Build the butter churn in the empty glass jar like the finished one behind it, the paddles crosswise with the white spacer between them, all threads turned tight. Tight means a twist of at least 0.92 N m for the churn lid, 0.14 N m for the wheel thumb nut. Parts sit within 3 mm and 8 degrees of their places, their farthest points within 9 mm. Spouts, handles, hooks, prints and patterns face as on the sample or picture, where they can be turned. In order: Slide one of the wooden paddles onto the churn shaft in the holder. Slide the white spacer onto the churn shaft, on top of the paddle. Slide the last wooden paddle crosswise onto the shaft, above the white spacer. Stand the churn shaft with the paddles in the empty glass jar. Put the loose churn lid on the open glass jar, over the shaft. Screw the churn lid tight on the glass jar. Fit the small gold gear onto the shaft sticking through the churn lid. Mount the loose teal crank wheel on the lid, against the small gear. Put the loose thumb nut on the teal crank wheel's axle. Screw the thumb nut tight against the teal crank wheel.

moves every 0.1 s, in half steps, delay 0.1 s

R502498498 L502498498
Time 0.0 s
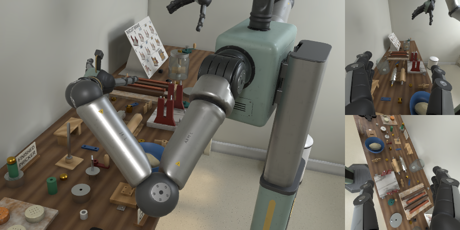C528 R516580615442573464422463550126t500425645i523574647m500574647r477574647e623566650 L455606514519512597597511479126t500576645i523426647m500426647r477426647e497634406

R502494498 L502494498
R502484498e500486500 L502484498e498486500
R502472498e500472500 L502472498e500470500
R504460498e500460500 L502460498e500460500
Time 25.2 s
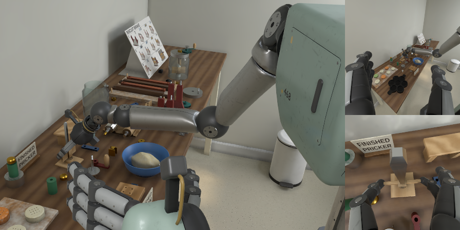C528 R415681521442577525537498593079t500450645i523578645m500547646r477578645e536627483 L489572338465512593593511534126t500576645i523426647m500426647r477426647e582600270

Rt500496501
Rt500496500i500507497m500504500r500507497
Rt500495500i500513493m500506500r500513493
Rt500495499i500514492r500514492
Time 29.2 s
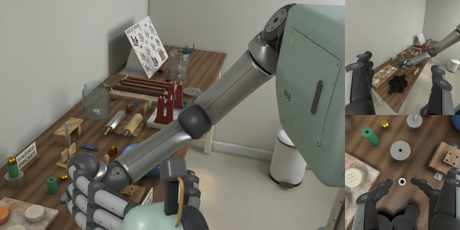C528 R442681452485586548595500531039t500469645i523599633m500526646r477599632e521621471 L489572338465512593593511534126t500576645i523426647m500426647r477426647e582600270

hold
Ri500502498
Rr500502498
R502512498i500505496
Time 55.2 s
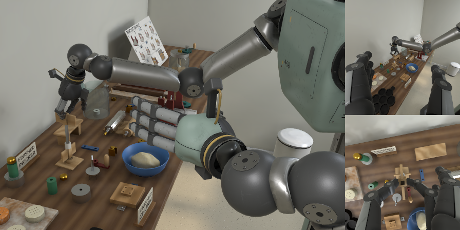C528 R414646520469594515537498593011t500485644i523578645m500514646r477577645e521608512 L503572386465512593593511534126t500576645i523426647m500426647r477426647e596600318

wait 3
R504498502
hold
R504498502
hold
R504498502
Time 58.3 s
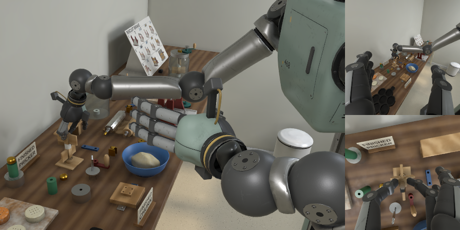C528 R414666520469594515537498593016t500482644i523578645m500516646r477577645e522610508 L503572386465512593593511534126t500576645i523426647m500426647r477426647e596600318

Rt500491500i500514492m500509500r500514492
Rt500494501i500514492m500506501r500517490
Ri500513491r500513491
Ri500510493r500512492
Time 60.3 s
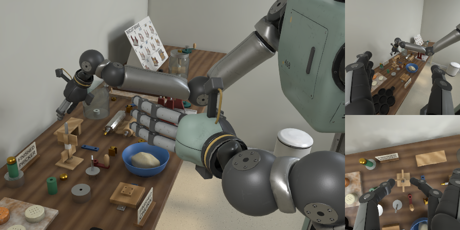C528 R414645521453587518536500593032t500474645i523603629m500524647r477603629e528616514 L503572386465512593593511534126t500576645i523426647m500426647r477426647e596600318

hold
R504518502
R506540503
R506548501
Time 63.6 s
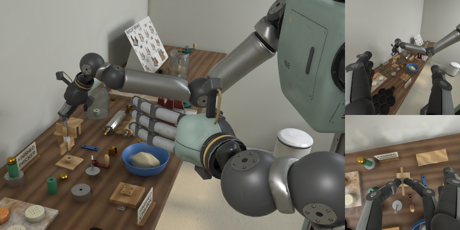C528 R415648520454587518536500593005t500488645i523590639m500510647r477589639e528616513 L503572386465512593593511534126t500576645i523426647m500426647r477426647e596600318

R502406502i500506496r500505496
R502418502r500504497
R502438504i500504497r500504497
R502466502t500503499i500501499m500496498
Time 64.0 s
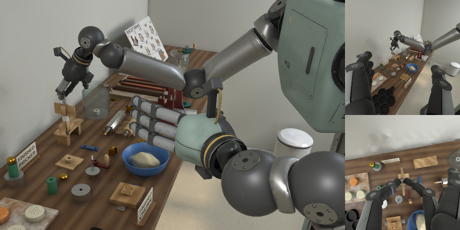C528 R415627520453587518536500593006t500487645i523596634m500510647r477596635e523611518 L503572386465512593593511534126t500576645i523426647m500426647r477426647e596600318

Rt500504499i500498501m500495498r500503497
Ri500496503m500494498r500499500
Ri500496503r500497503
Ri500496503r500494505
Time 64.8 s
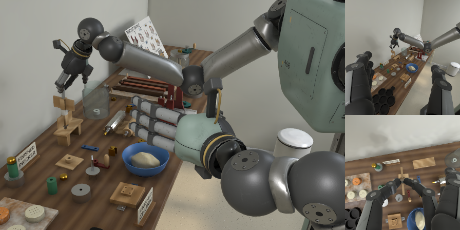C528 R415621521454587518536500593005t500488645i523592637m500510647r477592637e522609519 L503572386465512593593511534126t500576645i523426647m500426647r477426647e595600318

Ri500505497m500497499r500504496 B523466452
Rt500502499m500496498 B528458441
Ri500502498 B530455436
Rt500502499i500503497m500497499 B530455437
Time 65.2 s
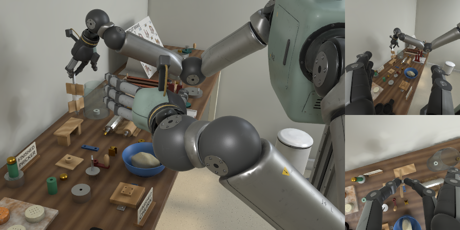C528 R416622560457587524549500587005t500487645i523596635m500510647r477593637e522609543 L485572414478512597597511521126t500576645i523426647m500426647r477426647e567600334

Rr500506495 B526460443
Rt500500501i500510492m500502501r500511491 B520469455
R509490489502500500500 B513481471
Rr500508493 B505493488
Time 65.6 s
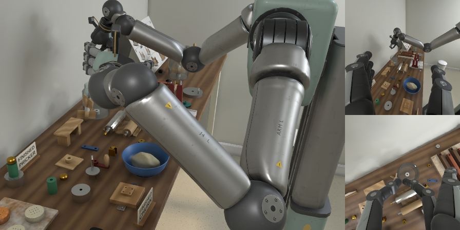C528 R424622606461587530562500579001t500489644i523595636m500508646r477595636e527609574 L469572452494512599599511505126t500576645i523426647m500426647r477426647e536601360

Ri500504496r500503497
R501494488
Ri500502498r500501499
Ri500502498r500503497
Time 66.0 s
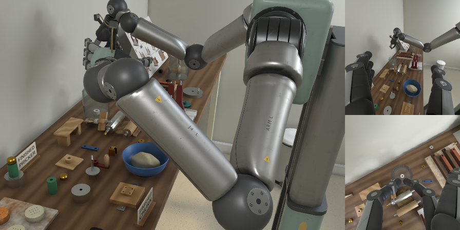C528 R428621614462587532565500576003t500489645i523601631m500509646r477602630e528609577 L468572458497512599599511502126t500576645i523426647m500426647r477426647e533600363

hold
Ri500504496r500503497
Ri500504496
Ri500503497
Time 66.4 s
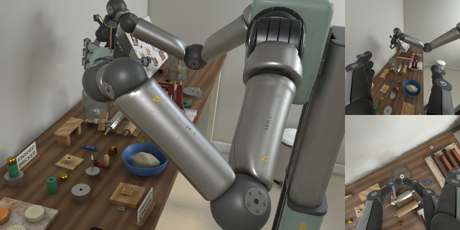C528 R428622614462587532565500576003t500489645i523600632m500509646r477601631e528609577 L467572458497512599599511502126t500576645i523426647m500426647r477426647e532600363

hold
R500496500500496500500
R484482504500476500500i500503498
R469470507500458500500
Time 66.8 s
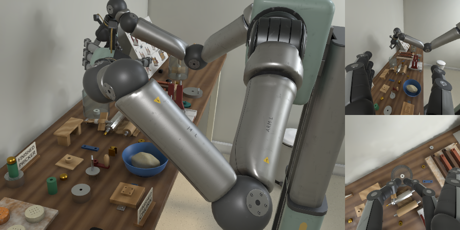C528 R427621614462587532564500577003t500489645i523599632m500509646r477601631e528609577 L467572458497512599599511502126t500576645i523426647m500426647r477426647e533600363

R478476504500466502500i500504496
R494490501i500502498
hold
hold
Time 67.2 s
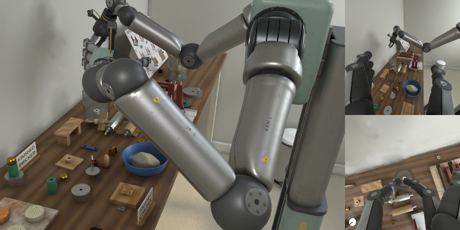C528 R422617614456587523546500589003t500489645i523602629m500509646r477601631e524607572 L467572458497512599599511502126t500576645i523426647m500426647r477426647e533600363

hold
hold
R504500502
R504500504
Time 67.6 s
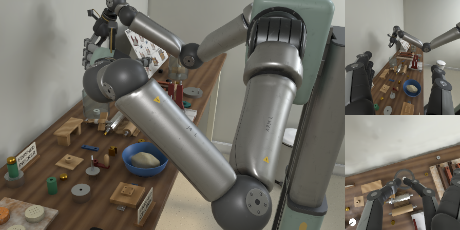C528 R423617614455586523546500589003t500489645i523603629m500509646r477601631e524607572 L467572458497512599599511502126t500576645i523426647m500426647r477426647e533600363

hold
hold
hold
R514516475502502504500t500497499m500504500
R525538448505502511500t500493499m500507500
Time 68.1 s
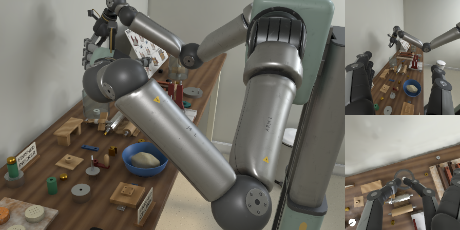C528 R423617615455586523546500589003t500489645i523603629m500509646r477601631e524607572 L467572458497512599599511502126t500576645i523426647m500426647r477426647e533600363

R533552429507504513500t500490499m500510500
R538556421509506515500t500488500m500511500
R538560419508504517500t500487500m500512500
R538564421508504517500t500488500m500511500
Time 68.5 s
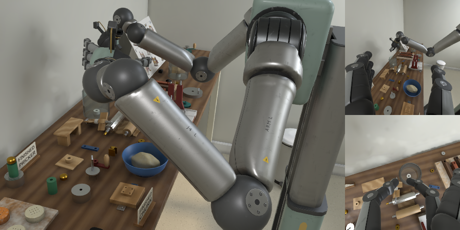C528 R429627600449581530549499587019t500481645i523603629m500518646r477601631e537620569 L467572458497512599599511502126t500576645i523426647m500426647r477426647e533600363

R537570429509504515500t500492500
R534576441507504515500
R528578456
R525584466e538520485
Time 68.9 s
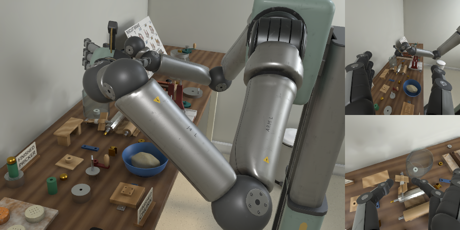C528 R436642585440572536552500585040t500470645i523603629m500528646r477601631e553628571 L467572458497512599599511502126t500576645i523426647m500426647r477426647e533600363

R520586480500500500500
R517582492
R515570493
R513550495
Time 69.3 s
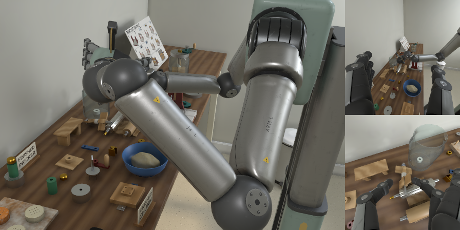C528 R440661580440571537552500585041t500470645i523603629m500529646r477601631e561633567 L467572458497512599599511502126t500576645i523426647m500426647r477426647e532600363

R510530499
hold
hold
hold
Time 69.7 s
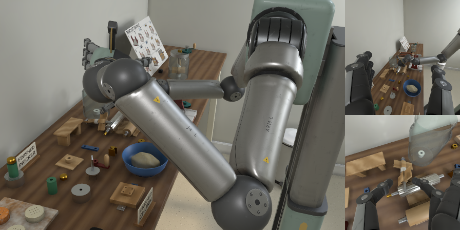C528 R441669579440571537552500585041t500470645i523603629m500529646r477601631e564634564 L467572458497512599599511502126t500576645i523426647m500426647r477426647e532600363

hold
hold
R500496500
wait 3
R498512500509498485500t500501500m500499500r500502498
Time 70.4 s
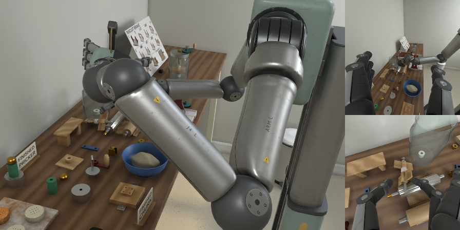C528 R441668579440571537552500585041t500470645i523603629m500529646r477601631e563634564 L467572458497512599599511502126t500576645i523426647m500426647r477426647e532600363

R494524497519494470500t500505500m500495500
R492530499524492462500t500508500m500492500
R494534501522494460500t500511500m500489500
R500530504515496473500t500503499i500499501m500495499r500502498
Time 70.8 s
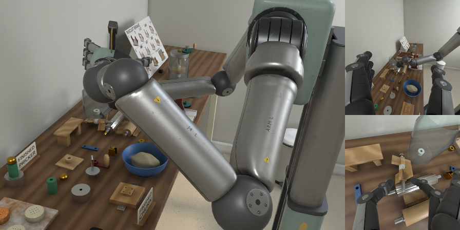C528 R440673578452577543547480586035t500473645i523603629m500525646r477600631e553629567 L467572458497512599599511502126t500576645i523426647m500426647r477426647e532600363

R508528505t500510497i500495504m500485495r500499500
R512524505t500501500i500500501m500499500r500503497
R510516505t500503501i500501499m500499501
Rt500499501m500502502
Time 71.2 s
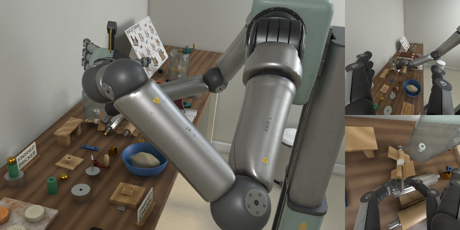C528 R440680579461579548542469585015t500481643i523600631m500514644r477597634e548627567 L467572458497512599599511502126t500576645i523426647m500426647r477426647e533600363

Rt500508498i500498502m500487496r500502498
Rt500500501i500501499m500500501r500504497
Rt500502500i500501500m500498500
R504498500t500498501m500507502
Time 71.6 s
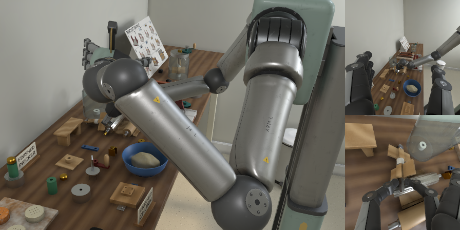C528 R440681579461579548542469585011t500483644i523601630m500511644r477598633e548628566 L467572458497512599599511502126t500576645i523426647m500426647r477426647e532600363

R506502501m500504501
R504506502r500503497e498498502
R502506504500502500500i500501499
R499506506
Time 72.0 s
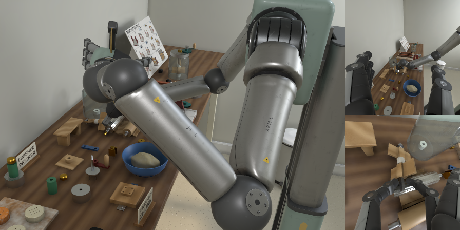C528 R441682579461579548542469585016t500482644i523601630m500516646r477601631e549628567 L467572458497512599599511502126t500576645i523426647m500426647r477426647e533600363

R498506504r500503497
R498504504
R497502506
R497502508t500499501
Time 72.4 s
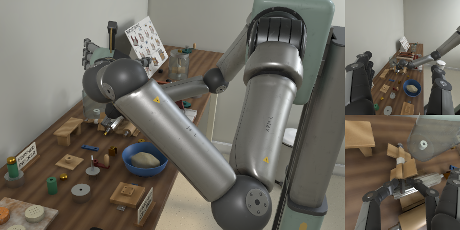C528 R440683580461579548543469585016t500482644i523601630m500516646r477600631e548627566 L467572458497512599599511502126t500576645i523426647m500426647r477426647e533600363

R497502508
R497502508
hold
hold
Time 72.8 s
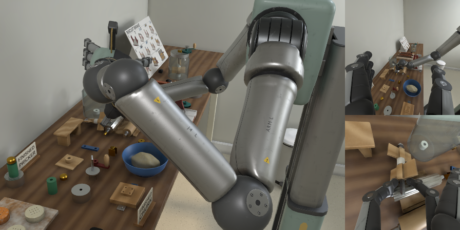C528 R439684580461579548543469585017t500482645i523601630m500516646r477600631e547627565 L467572458497512599599511502126t500576645i523426647m500426647r477426647e532600363

hold
Rt500501500
R502500504t500504499i500501499m500495499r500502498
R504500502t500507498i500499500m500492498r500501499
R508500501i500499501r500499500
Ri500499501
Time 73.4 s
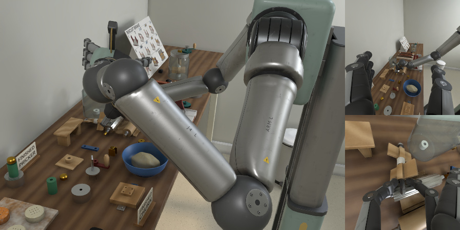C528 R439684580461579548543469585014t500482645i523599632m500514646r477599632e547627565 L467572458497512599599511502126t500576645i523426647m500426647r477426647e532600363

R504500502t500506498m500494498r500499500
Ri500499500m500493497r500501499
Rt500507498i500498501m500492497
Rt500507497i500498502m500490496r500502498
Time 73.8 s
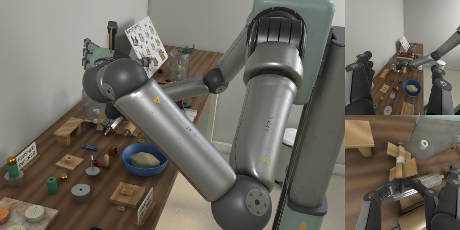C528 R440684580461579548543469585010t500484644i523598633m500512646r477594636e548628565 L467572458497512599599511502126t500576645i523426647m500426647r477426647e532600363

Rt500508497i500494505m500489496r500500499
Rt500509497m500488495r500499501
Rt500509496i500494505m500487494
Rt500510496i500498501m500485493r500501499
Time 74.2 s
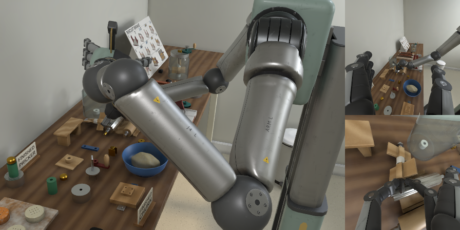C528 R440684580461579548543469585010t500485644i523594636m500512646r477591638e548628566 L467572458497512599599511502126t500576645i523426647m500426647r477426647e532600363

Rt500511496m500484493
Rt500512495m500483492
Rm500482491r500498501
Rt500513494m500481490r500497502
R500500502498498500500t500514494m500480490r500496502
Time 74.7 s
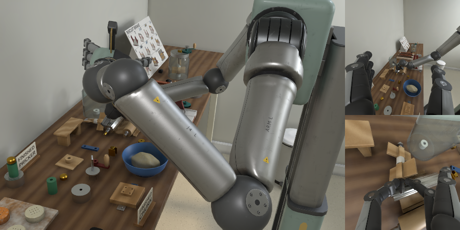C528 R440684580461579548543469585009t500485644i523588641m500512646r477592638e548628566 L467572458497512599599511502126t500576645i523426647m500426647r477426647e532600363

R498500504498496500500m500478489r500496502
R494502503500494500500t500515493i500504497m500477488r500496502
R494502501t500516493m500476488r500495503
Rt500516492m500475486r500495503
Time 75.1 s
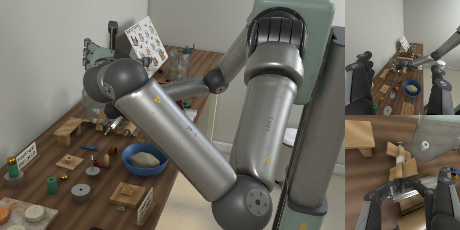C528 R439684580460579547541469586009t500486644i523587641m500512646r477586641e548628565 L467572458497512599599511502126t500576645i523426647m500426647r477426647e532600363

R498500500500498502500t500517492i500503498m500474485
Rt500517492m500472485r500496502
Rt500518491m500471483
Ri500504497
Rt500513494i500504497m500478489r500505497
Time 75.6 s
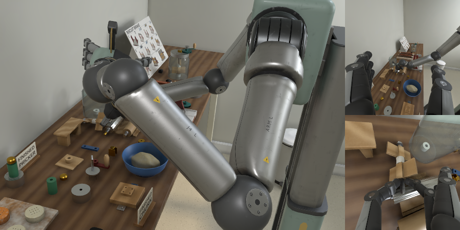C528 R438684580459579547540469586008t500487644i523587641m500512646r477581644e548628565 L467572458497512599599511502126t500576645i523426647m500426647r477426647e532600363

Rt500504499i500511492m500492497r500514492
R506500501t500497501i500510493m500502500r500519487
R508500499t500496502i500515488m500504501r500518487
Rt500495501i500509492
R504496500t500497501
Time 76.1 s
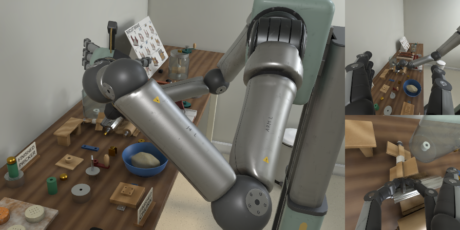C528 R439685580459579547540470586011t500485644i523596635m500514646r477597634e548628565 L467572458497512599599511502126t500576645i523426647m500426647r477426647e533600363

Ri500504496m500501500
Ri500502498
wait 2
Rt500504500i500505496m500496500
Rt500506500m500495500
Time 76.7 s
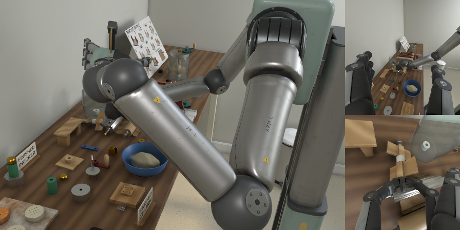C528 R439684580459579546540470586016t500482645i523598633m500516647r477603629e549628565 L467572458497512599599511502126t500576645i523426647m500426647r477426647e533600363

hold
Rt500502499m500498499
Rt500506497i500500499m500490496r500498502
Rt500512494i500497502m500481491r500494505
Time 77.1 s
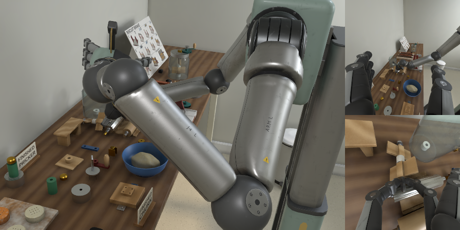C528 R439684580459579546540470586009t500486645i523601630m500513647r477603629e549628565 L467572458497512599599511502126t500576645i523426647m500426647r477426647e533600363

Rt500516492i500494505m500475487
Rt500512495i500494505m500482492r500494505
Rt500507498i500495504m500490496r500494505
Ri500496503r500494505
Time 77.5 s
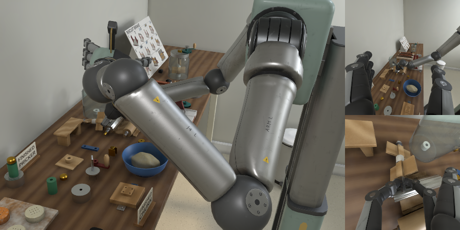C528 R439684580459579546540470586005t500488644i523593637m500510646r477597634e549628565 L467572458497512599599511502126t500576645i523426647m500426647r477426647e533600363

Rr500493505
Ri500497502r500494504
R502496502
R502490502t500506498m500490496r500496502
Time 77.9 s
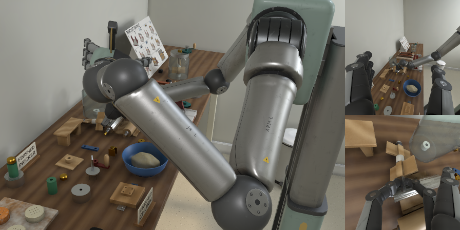C528 R439684580459579546540470586005t500488644i523589640m500511646r477589640e549628565 L467572458497512599599511502126t500576645i523426647m500426647r477426647e533600363

R502482500498500500500m500491496r500496502
R502476500i500499500r500496502
R500472500494502503500r500495503
R498470500485504507500i500499501m500492497r500495502
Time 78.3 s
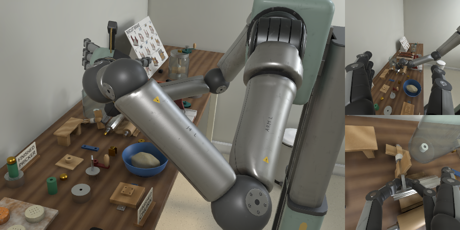C528 R439681580459579545540471587004t500488644i523588641m500510646r477585642e549628566 L467572458497512599599511502126t500576645i523426647m500426647r477426647e533600363

R500470498481504510500i500496502m500491497r500496502
R502468500481504510500t500507497m500489496
R500466502481504510500t500508497i500498501m500488495r500497501
R498468500481504510500t500509496i500498501m500487494
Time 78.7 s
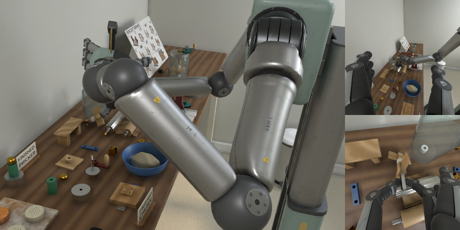C528 R438674580455582536544486588003t500488644i523584643m500509646r477581644e552630564 L467572458497512599599511502126t500576645i523426647m500426647r477426647e533600363

R500472500483504510500t500510496i500497501m500486494
R500476500487502509500t500511495i500497501m500485493
R502484502491502505500t500506498i500497501m500493497
Rt500504499i500497501m500495498
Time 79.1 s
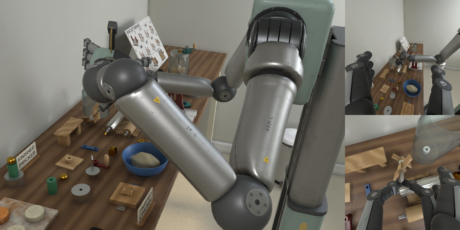C528 R438669579451582528547498588000t500492643i523581644m500503643r477578645e554632558 L467572458497512599599511502126t500576645i523426647m500426647r477426647e533600363

Rt500503499i500497501m500497499
Rt500502500i500498501m500498500r500501500
Rt500501500i500502499m500500501r500504498
R504500500500498500500t500499501i500507497m500502501r500508496
R508504501502496502500t500498501i500511495m500503501r500511494
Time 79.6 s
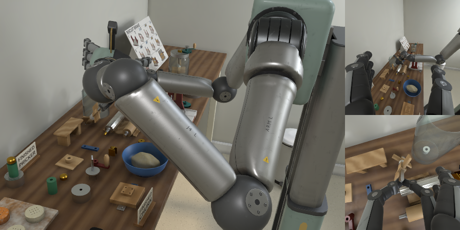C528 R438669579450583527548500588000t500493643i523579645m500504644r477579645e555632557 L467572458497512599599511502126t500576645i523426647m500426647r477426647e532600363

R512508503502494504500i500512493r500511494e520508500
R516510503501494506500t500498501i500510494m500503501r500510494
R516512503503494506500t500497501i500510493m500504501r500513491
R516512503503492506500t500497501i500511492m500503501r500512491
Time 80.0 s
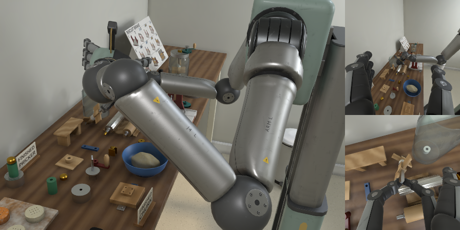C528 R439670580448581526545500590000t500492644i523590639m500506645r477589639e559634556 L467572458497512599599511502126t500576645i523426647m500426647r477426647e532600363

R514512503503492506500t500497501i500507494
R514512503501492506500
R514512505501492506500i500504496
R514512505503494506500
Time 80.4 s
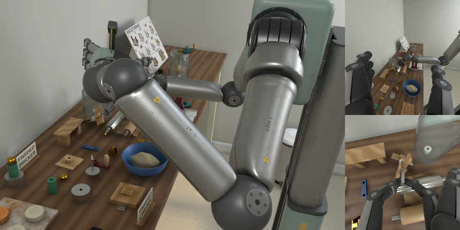C528 R442673580443578525539499592002t500489645i523599632m500509646r477602630e565636554 L467572458497512599599511502126t500576645i523426647m500426647r477426647e532600363

R514512505503494506500
R511510507501494506500i500503498
R510510505501496506500
R508510503502498504500i500504496
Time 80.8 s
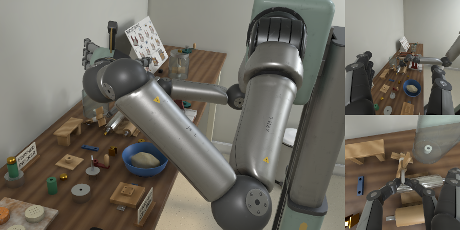C528 R444676581438575523534499594003t500488645i523599632m500509646r477602630e570637553 L467572458497512599599511502126t500576645i523426647m500426647r477426647e532600363

R508510501502498504500i500502498
R506508499502500504500
R506506499502500504500t500501499
R506504501
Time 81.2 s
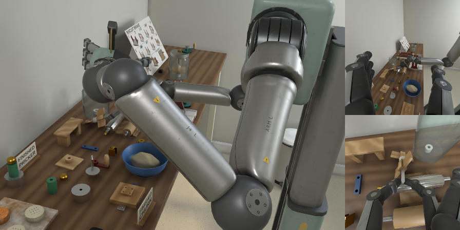C528 R445678581435573523533499594004t500488645i523602629m500509646r477602630e572638552 L467572458497512599599511502126t500576645i523426647m500426647r477426647e532600363

R504502502500500502500
hold
hold
hold
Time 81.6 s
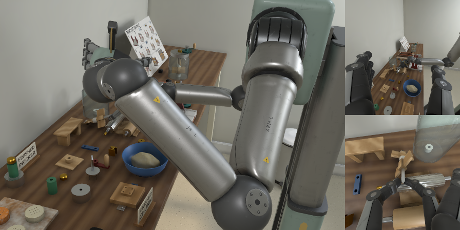C528 R446679581434571524533499594003t500489645i523602629m500509646r477602630e573638552 L467572458497512599599511502126t500576645i523426647m500426647r477426647e532600363

Rt500496500m500504500
Rt500492500m500507500
Rt500492500
Rt500495500
Rt500499500
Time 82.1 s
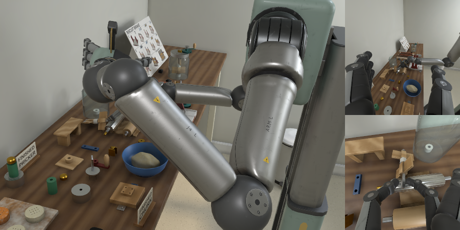C528 R446679581434571524533499594013t500483645i523602629m500514646r477602630e573638552 L467572458497512599599511502126t500576645i523426647m500426647r477426647e532600363

hold
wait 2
R502500502498502498500
R502498502492504495500
R500496502487506493500
